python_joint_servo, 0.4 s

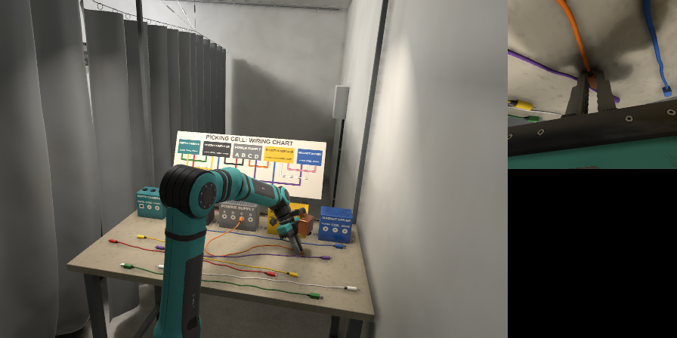R joints 31 2 114 -32 69 106, 500 -392 17, -29 -41 -86, 83 -56 -1, 12. Base. Camera -642 -194 721, 95 -1 -31, 0 -100 3
arm.servo_j([0.538, 0.042, 1.982, -0.566, 1.211, 1.852])
arm.gripper.move(0.012)
base.move(0.000, 0.000, 0.000)

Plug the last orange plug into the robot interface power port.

arm.servo_j([0.535, -0.011, 1.980, -0.575, 1.156, 1.658])
arm.gripper.move(0.000)
